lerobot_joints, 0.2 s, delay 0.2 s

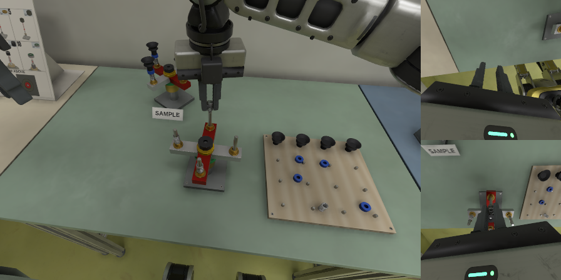R joints 92 5 -81 83 -89 99 -113, 424 47 979, 0 0 -100, 21 -98 0, 12. L joints 98 80 -72 119 -75 112 20, 330 349 1052, 0 0 -100, -38 -93 0, 25. Torso joints 377. Base. Camera 115 9 1244, 62 7 -78, 12 -99 0
{"right_j1.pos": 91.6, "right_j2.pos": 4.9, "right_j3.pos": -81.1, "right_j4.pos": 83.3, "right_j5.pos": -89.4, "right_j6.pos": 99.1, "right_j7.pos": -113.3, "right_grip.pos": 11, "left_j1.pos": 98.1, "left_j2.pos": 79.8, "left_j3.pos": -71.6, "left_j4.pos": 118.6, "left_j5.pos": -75.4, "left_j6.pos": 112.2, "left_j7.pos": 19.7, "left_grip.pos": 22, "t1.pos": 376.7, "forward.pos": 0.0, "left.pos": 0.0, "turn_left.pos": 0.0}

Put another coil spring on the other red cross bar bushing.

{"right_j1.pos": 90.3, "right_j2.pos": 5.2, "right_j3.pos": -82.2, "right_j4.pos": 83.9, "right_j5.pos": -90.5, "right_j6.pos": 97.9, "right_j7.pos": -113.3, "right_grip.pos": 0, "left_j1.pos": 98.1, "left_j2.pos": 79.8, "left_j3.pos": -71.6, "left_j4.pos": 118.6, "left_j5.pos": -75.4, "left_j6.pos": 112.2, "left_j7.pos": 19.8, "left_grip.pos": 22, "t1.pos": 376.7, "forward.pos": -0.1, "left.pos": 0.0, "turn_left.pos": 0.0}
